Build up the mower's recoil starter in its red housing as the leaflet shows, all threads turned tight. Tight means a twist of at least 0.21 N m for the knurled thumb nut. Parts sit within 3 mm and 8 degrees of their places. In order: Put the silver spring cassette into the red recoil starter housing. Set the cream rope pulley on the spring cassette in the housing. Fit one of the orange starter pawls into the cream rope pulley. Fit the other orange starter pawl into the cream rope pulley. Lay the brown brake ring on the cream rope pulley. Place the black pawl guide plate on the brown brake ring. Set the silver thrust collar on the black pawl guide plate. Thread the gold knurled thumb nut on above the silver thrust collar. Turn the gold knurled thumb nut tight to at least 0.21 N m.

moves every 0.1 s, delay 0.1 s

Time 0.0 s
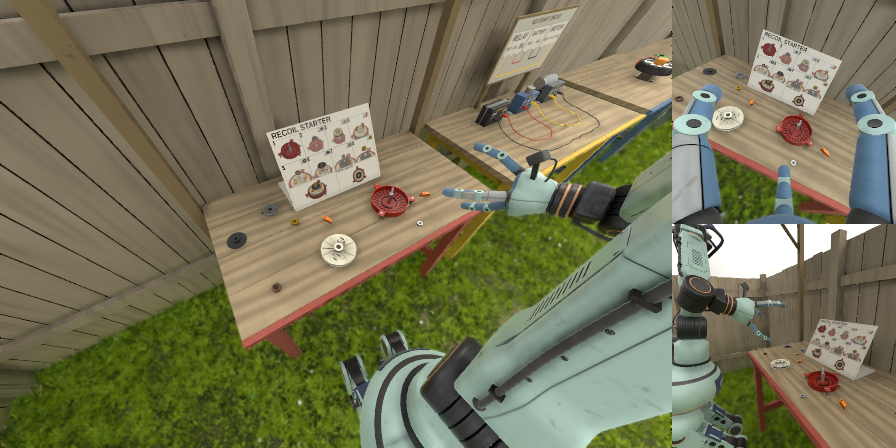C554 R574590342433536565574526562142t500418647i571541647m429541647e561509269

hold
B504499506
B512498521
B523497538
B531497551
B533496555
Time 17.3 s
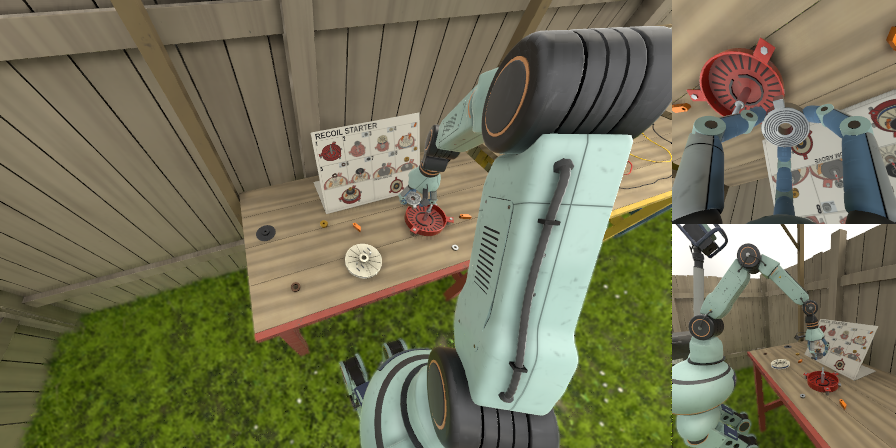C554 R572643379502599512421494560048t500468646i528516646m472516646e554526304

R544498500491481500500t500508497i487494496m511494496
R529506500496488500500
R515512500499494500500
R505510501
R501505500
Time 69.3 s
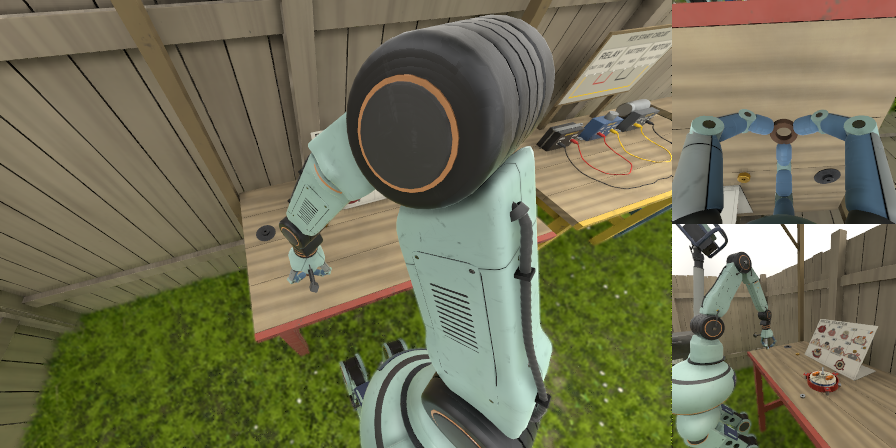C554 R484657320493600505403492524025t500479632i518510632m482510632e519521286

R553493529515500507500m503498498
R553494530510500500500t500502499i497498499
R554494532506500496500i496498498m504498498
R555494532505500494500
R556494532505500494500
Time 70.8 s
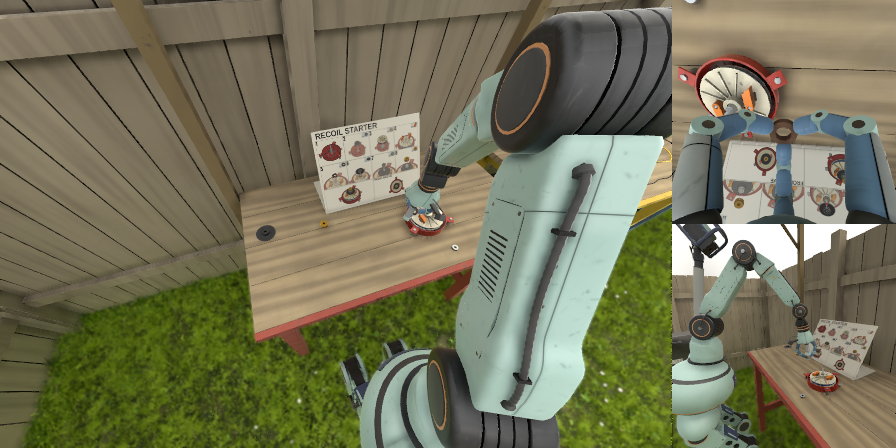C554 R569647369502599513402500518025t500479632i518510632m482510632e553522299

R543497525491499501500
R531502518496499500500i497498499m503499499
R518509511499500500500m502499499
R508512505t500501499i498499499
R502508502
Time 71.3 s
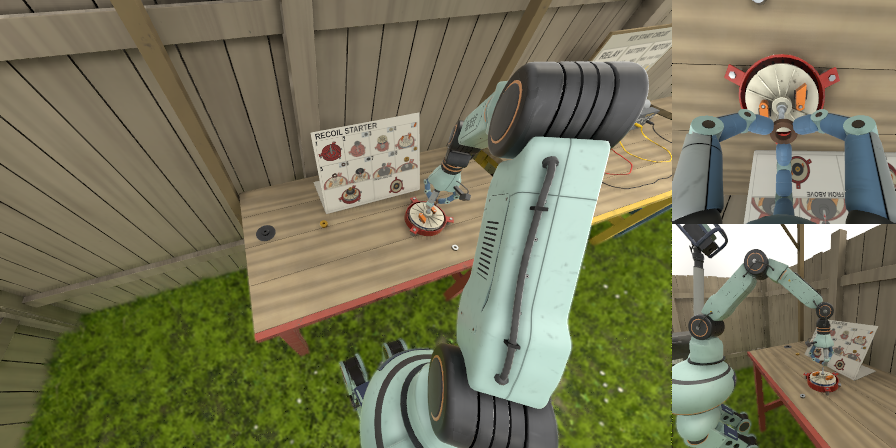C554 R587648378500600500402500517025t500479632i518510632m482510632e563534312

R500504500
hold
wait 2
R499501501
R499503501
R499508501
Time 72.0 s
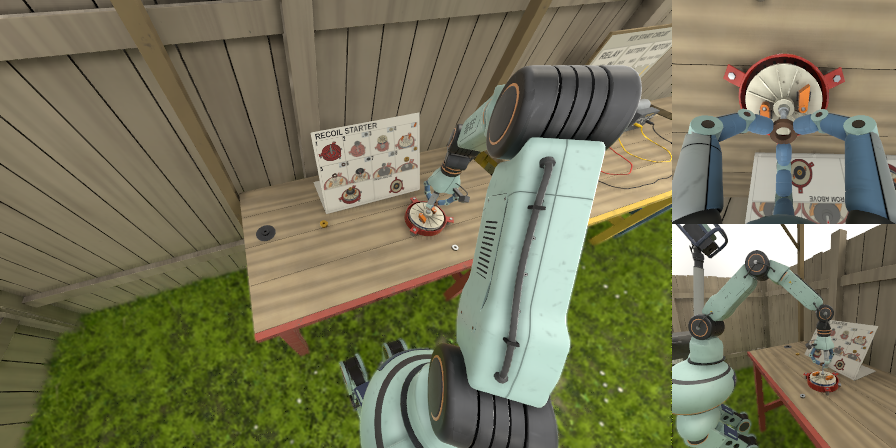C554 R587650379500600500402500517025t500478632i518510632m482510632e564536313

R500512501
R500514500
R500513500
R500514500
R500514500
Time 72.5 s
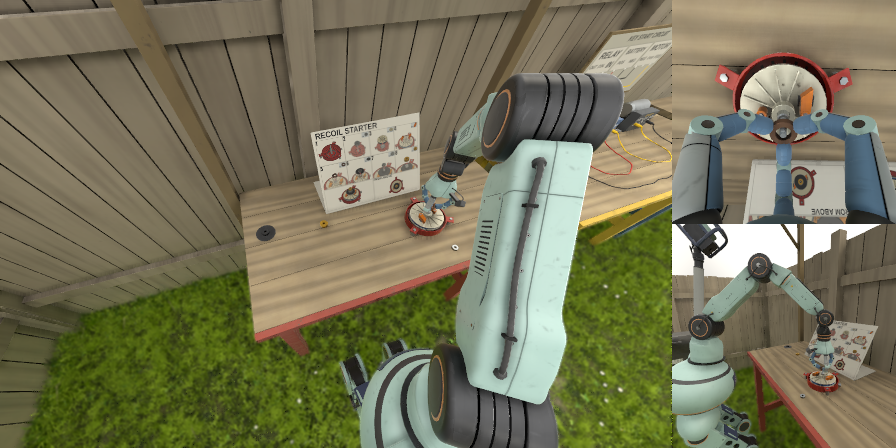C554 R587656379500600500402500517025t500478632i518510632m482510632e564538315

R500514500
R500512500
R500507500
R500503500
hold
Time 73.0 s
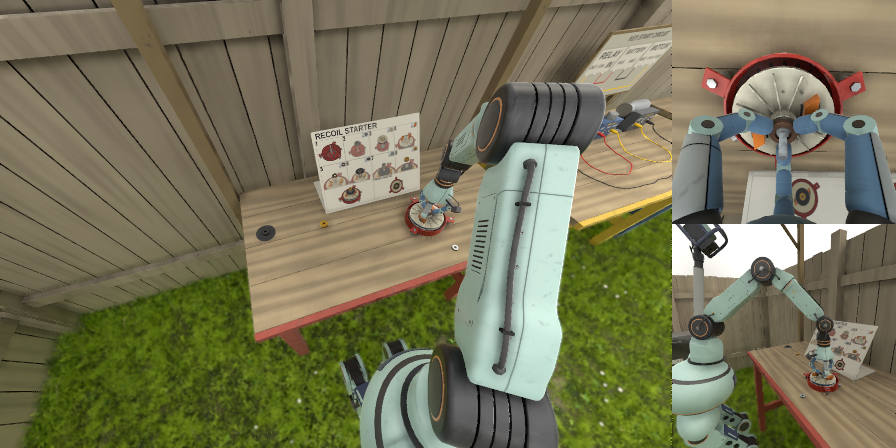C554 R587662379500600500402500517025t500478632i518510632m482510632e565542318

hold
Rt500501500m502499499
Ri499500500m501500500
Rt500499500i501501500m499501500
Rt500497500i503502500m497502500
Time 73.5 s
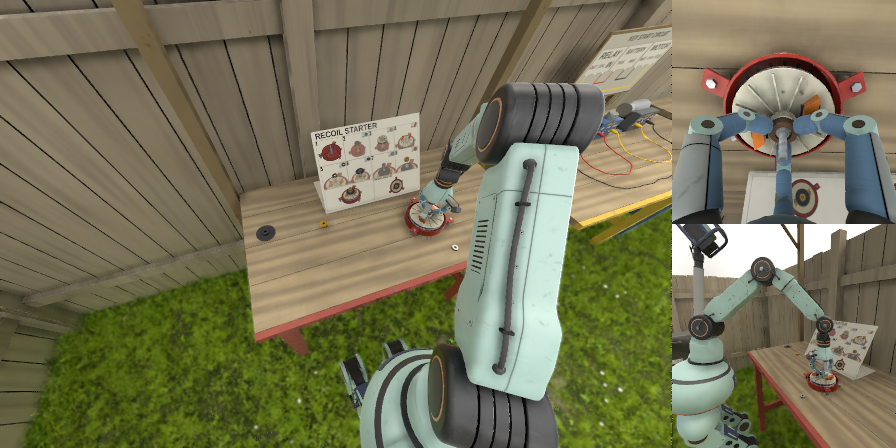C554 R587662379500600500402500517026t500478632i518510632m482510632e565542318

R500500500t500495500i504502500m496502500
Ri504502500m496502500
Rt500498500i503502500
Rm498501500
hold
hold
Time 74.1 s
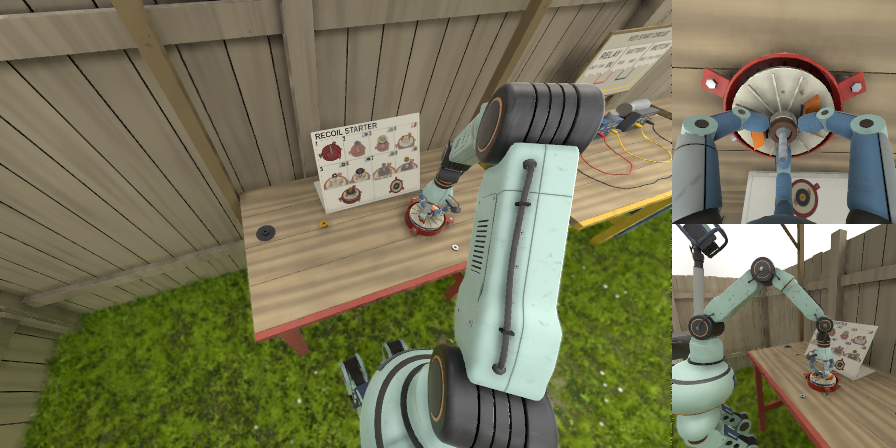C554 R587662379500600500402500517037t500473632i523513632m477513632e565542318

R500497500
R500485500
R500470500
R499455499
R494448499501500500500
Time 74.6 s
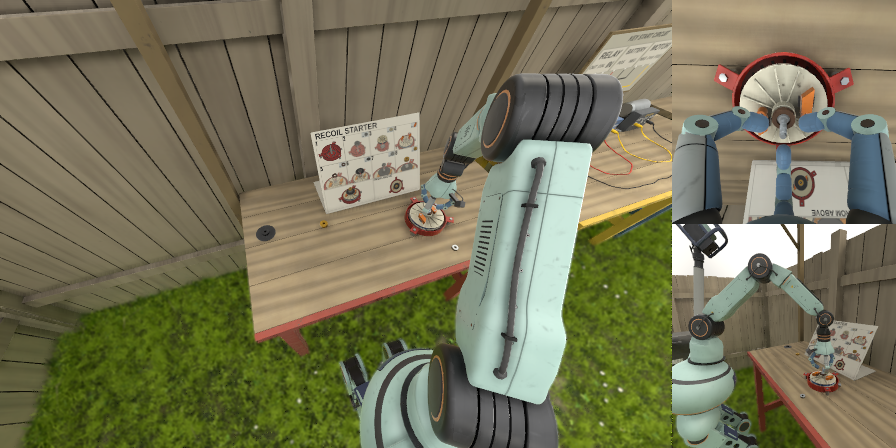C554 R586653379500600500402500517037t500473632i523513632m477513632e564538315

R475462496504500499500
R454483493508501498500
R442498491510501498500
R441506490511501500500
R441509491511501502500
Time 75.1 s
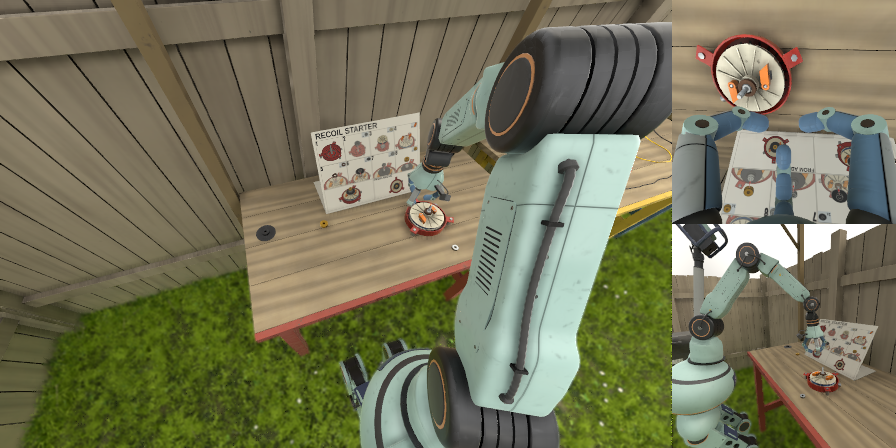C554 R567641376503599513402501518037t500473632i523513632m477513632e554525303

R441509491511501503500
R440510490511500504500
R441510490510500505500
R442510491508500506500
R441510491507500508500
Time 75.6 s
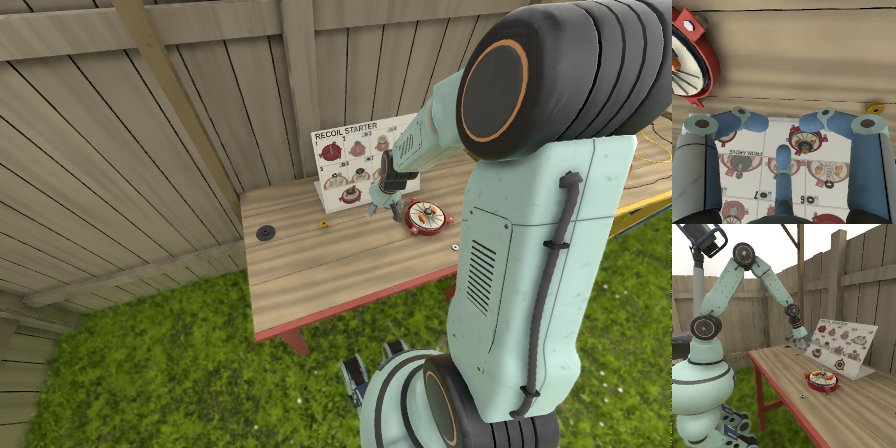C554 R535646372498595533402491519037t500473632i523513632m477513632e543521296

R440510491505500508500
R441509491503499508500
R439510491501499508500
R439510491499500508500
R439509491497499507500
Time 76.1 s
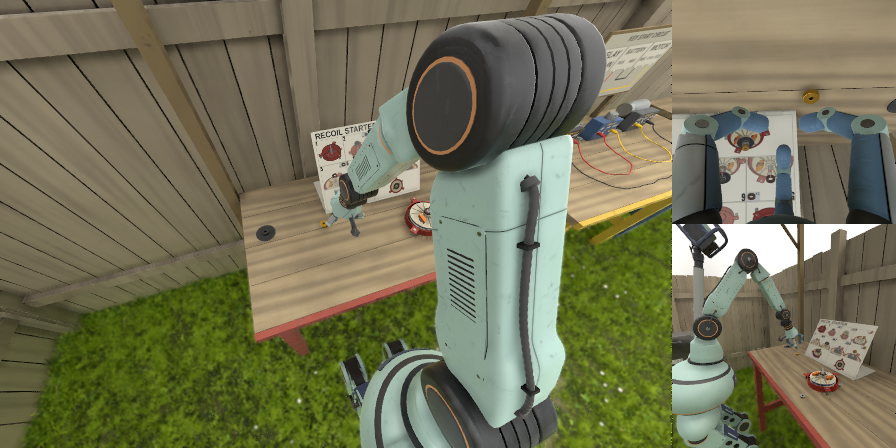C554 R503651367484591539404476517037t500473632i523513632m477513632e532523296

R439509491497499506500
R439510491498499506500
R439510491498500507500
R439510490498500507500
R440509490498499507500
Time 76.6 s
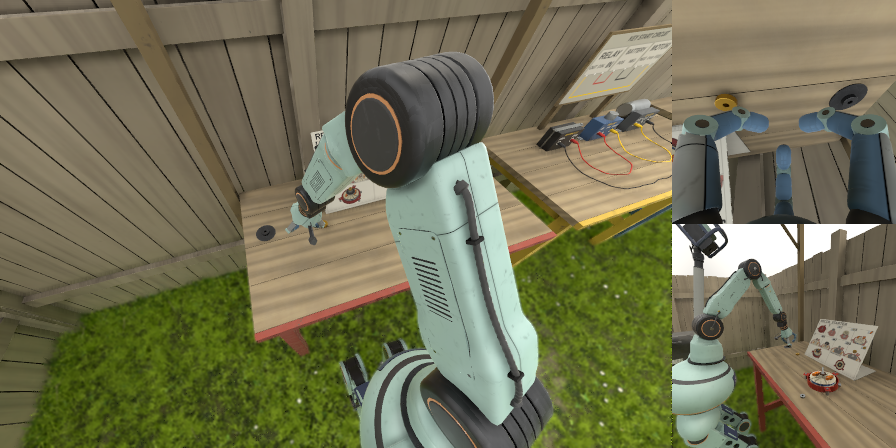C554 R470656363474590534408466518037t500473632i523513632m477513632e519530299

R444509491499499506500
R450508492499500506500
R459507493499500505500
R470505495499499504500
R484502497
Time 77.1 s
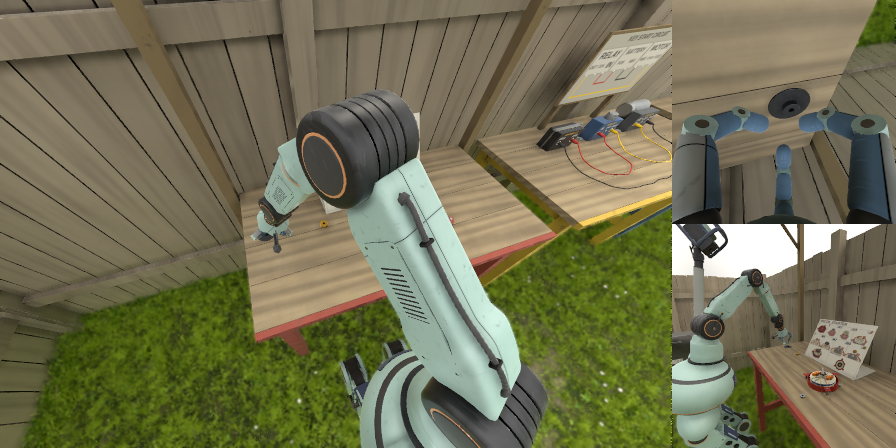C554 R444660359465588532411458519037t500473632i523513632m477513632e506538301

R494500499
R499500499
hold
R500501500t500499500i501501500m499501500
R497506504498501497500
R494512509494501493500
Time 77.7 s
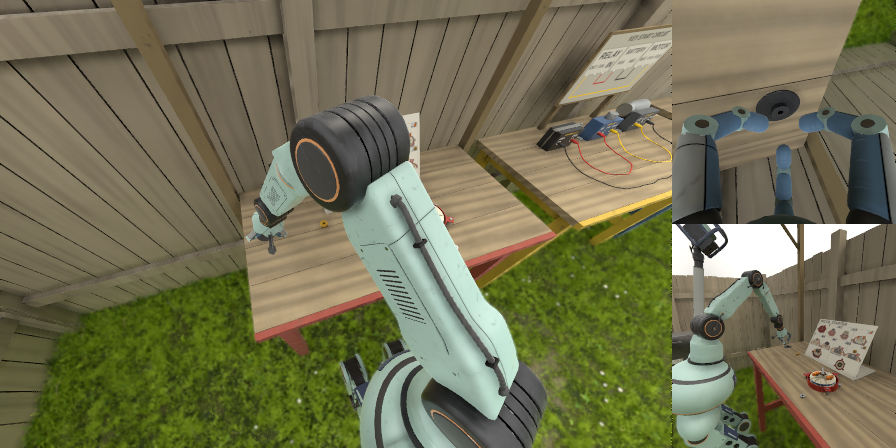C554 R441661359464588532412457518038t500473632i523513632m476513632e504540301

R493514510489500487500
R493513509485500483500
R493513509483500481500
R494516508483500481500
R496517505488500487500
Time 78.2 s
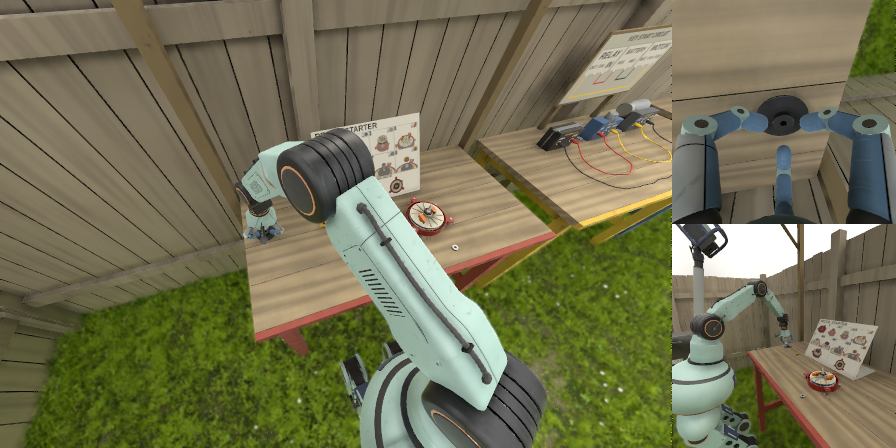C554 R438668363487599511405485525040t500472632i524514632m476514632e496555307

R498515502495500494500
R500508501499500498500
R501503500
Rt500500501
Ri500500501
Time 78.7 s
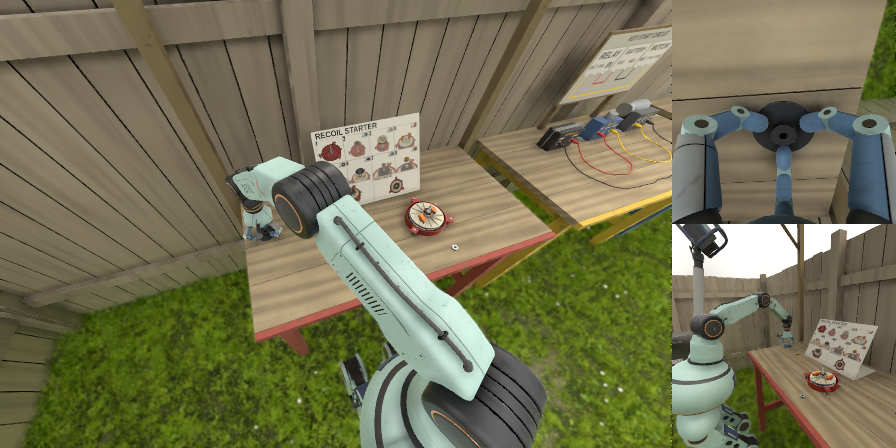C554 R437674364500600500404500526039t500472632i524514632m476514632e491569311

Rt500505501i497498501m504498501
Ri496498501
Ri496498500m504498500
Rt500503500i496498500m504497500
Ri496498500m504497500
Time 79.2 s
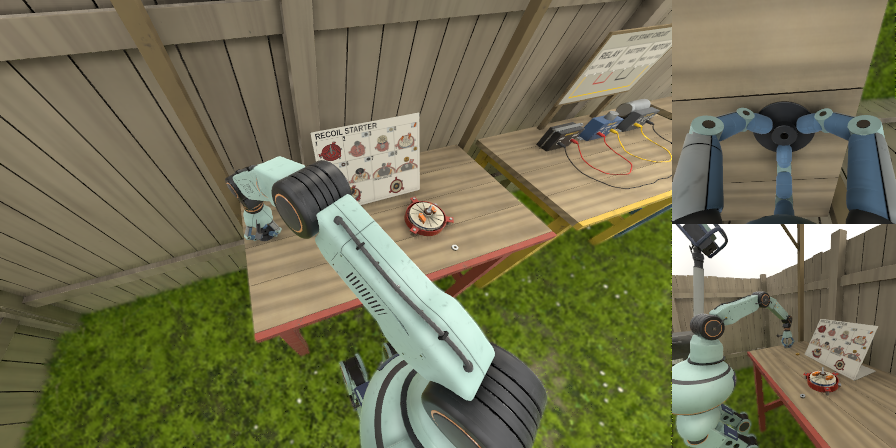C554 R437673364500600500404500526030t500477632i520512632m480512632e491569311

Rt500502500i496498500m504498500
Rt500503500i496498500m499500500
Ri500500501m499501500
Rt500501500i501500500
Ri498498499m504498499
R500500500t500501499i496497498m506496498
R500491500i495497498
R502479501t500502499
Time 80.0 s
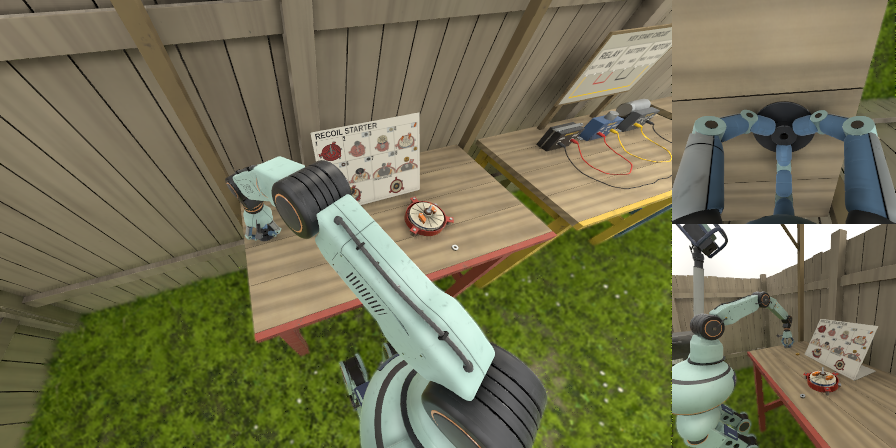C554 R437674364500600500404500526023t500481632i517509632m482510632e491569311

R513466502m505498498
R526460503501499501500
R542469504506499505500
R555483505511499510500
R561491505516499512500
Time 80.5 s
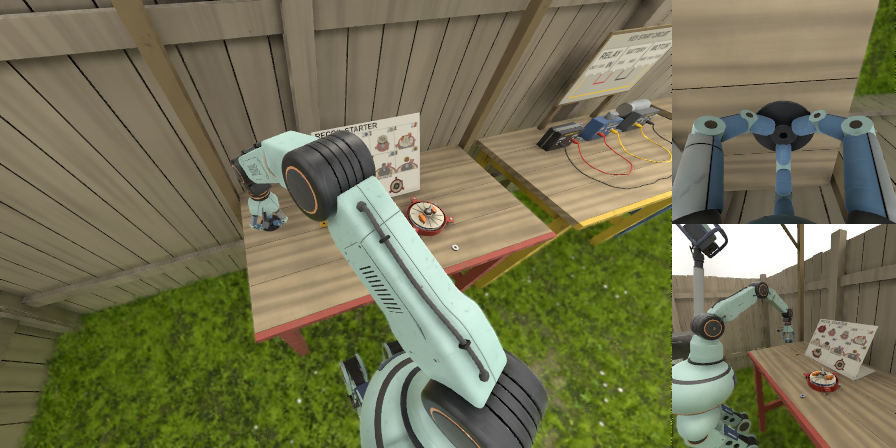C554 R448658366496600504403495525022t500480632i516509632m483509633e501551308

R562493504520500512500
R562495503519500509500
R563495504515500505500
R561495505509500499500
R561495506504500494500
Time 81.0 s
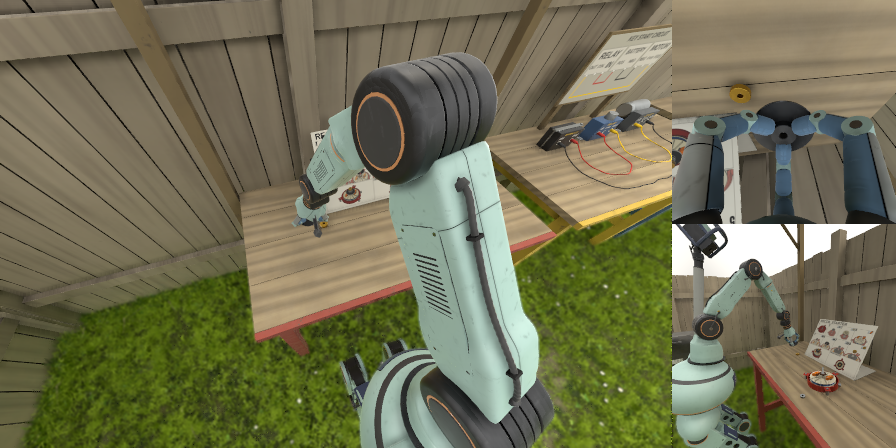C554 R481654368478591535406470518022t500480632i516509632m483509633e522529301

R560496506502500493500
R561495507501501493500
R562495507501501492500
R563495507501501492500
R563495507501501492500
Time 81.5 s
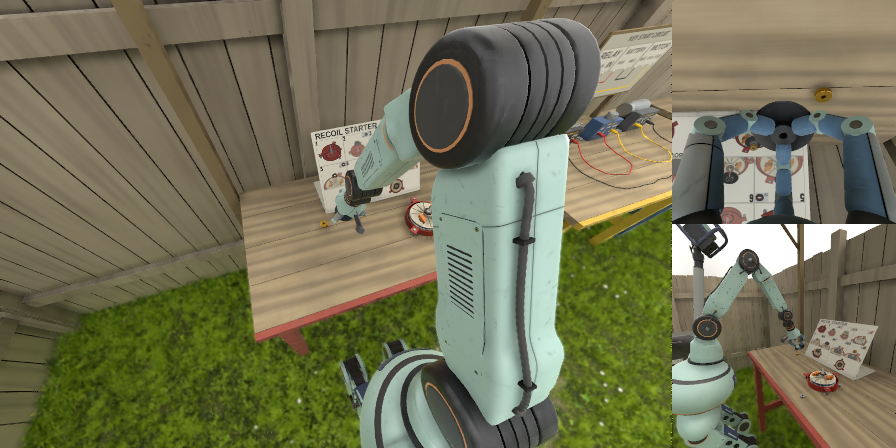C554 R513651371488591540404480517022t500480632i516509632m483509633e534524298

R562495507501501493500
R562495507499501493500
R562494507496500493500
R562494508489500494500
R562495508480500496500
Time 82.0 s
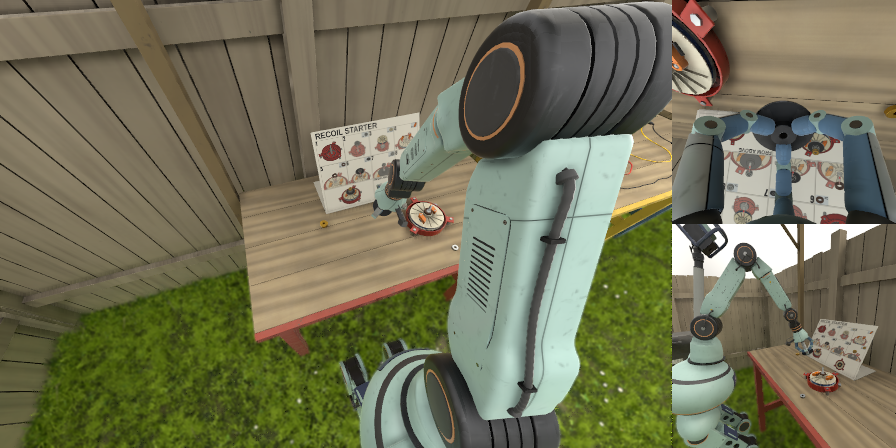C554 R546648374500592539402492518022t500480632i516509632m483509633e545522297

R562495509476499499500
R559495509477499501500
R554496507484499501500
R546499505491500501500
R530505503496500500500
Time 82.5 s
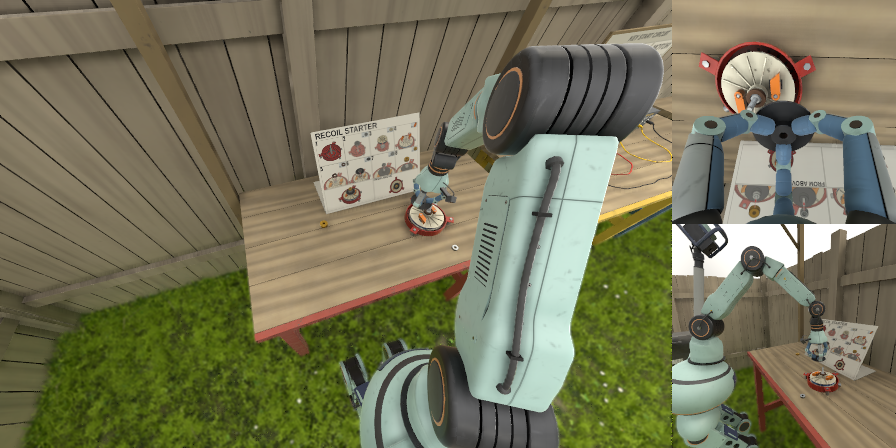C554 R578645377500600504402500517022t500480632i516509632m483509633e559531308

R515512502
R505511501i496500498m505498497
R501505500
R500502500
hold
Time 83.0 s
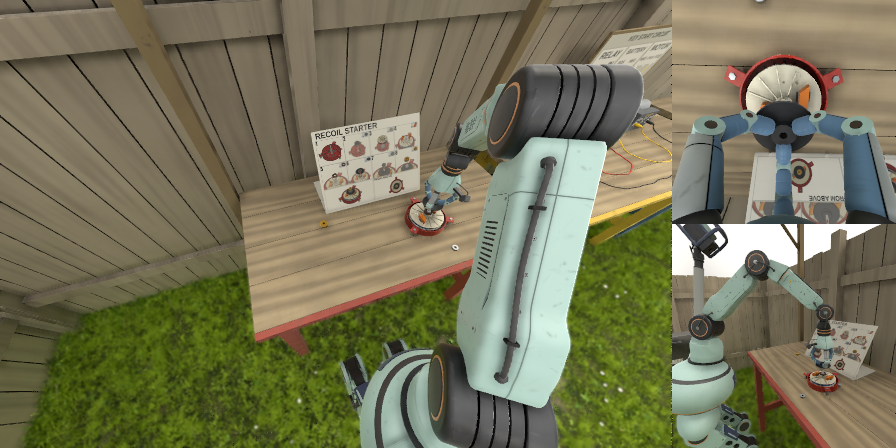C554 R587649378500600500402500517022t500480632i516509632m483509632e564535312

hold
hold
R500501500
R500503500
R500508500
R500512500
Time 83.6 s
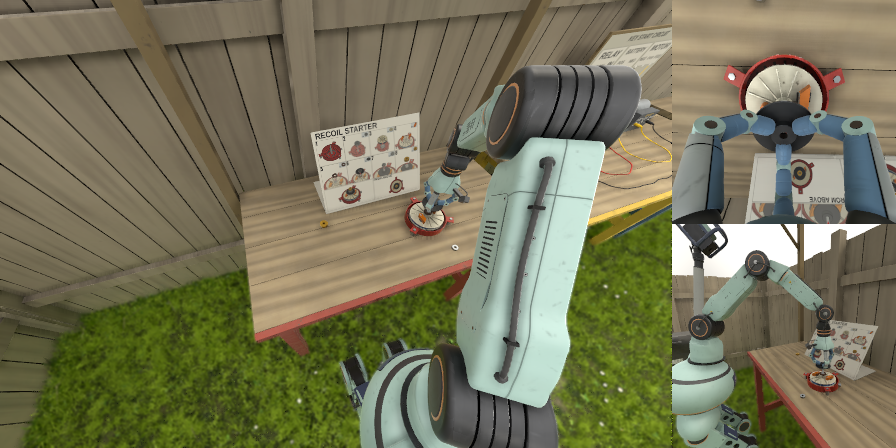C554 R587650378500600500402500517022t500481632i516509632m483509632e564536313

R500514500
R500514500
R500514500
R500512500
R500507500
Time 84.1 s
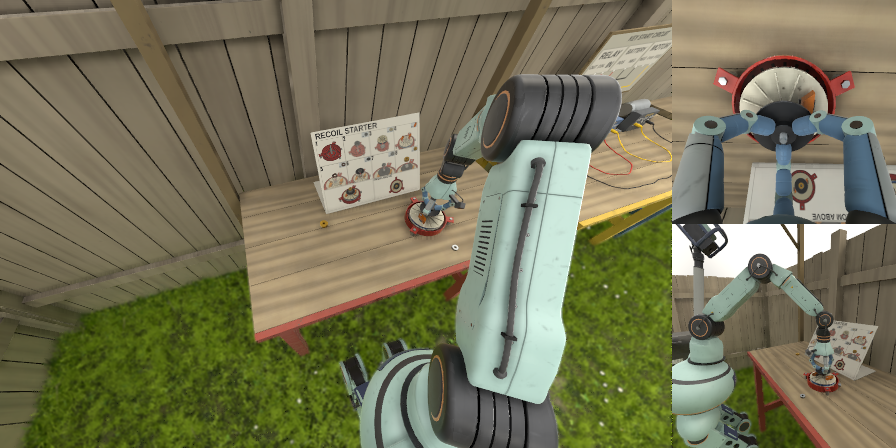C554 R587657378500600500402500517022t500481632i516509632m483509632e564539316

R500503499
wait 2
Ri497499499m503498498
Rt500501500i499500500m501499500
Rt500499500i501501500m499501500
Rt500496500i503502500m498502500
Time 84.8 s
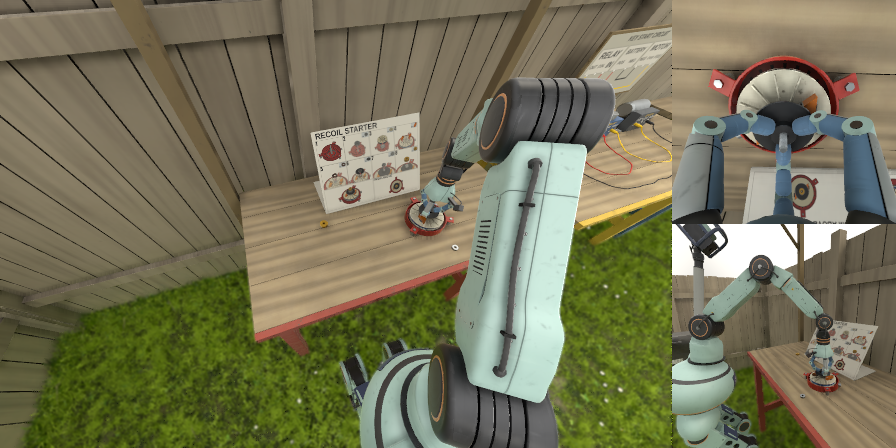C554 R587659378500600500402500517023t500480632i516510632m482510633e565540317

Rt500494501i504503500m496503500
Rt500495500i506503500m496503500
Ri504502500m497502500
hold
hold
R500499500
